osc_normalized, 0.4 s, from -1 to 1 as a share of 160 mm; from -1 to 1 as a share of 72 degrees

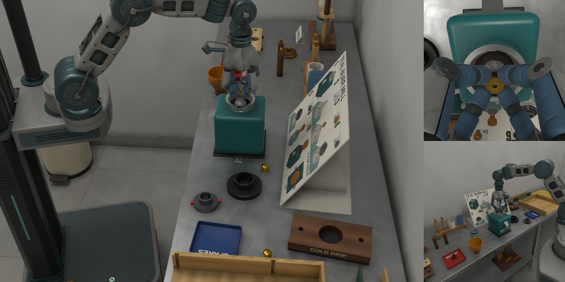R 564 -123 201, 0 0 -100, 90 44 0, 17, tips 0 -18 156, 18 0 157, 0 19 157, -18 0 156. Base. Camera 288 -1358 1057, 11 76 -64, 98 -18 -3

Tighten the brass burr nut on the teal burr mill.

[0.003, -0.002, -0.001, -0.004, -0.005, -0.648, 0.97, 0.000, 0.006, -0.007, -0.007, 0.000, -0.006, 0.000, -0.007, -0.007, 0.007, 0.000, -0.006, 0.000, 0.000, 0.000]
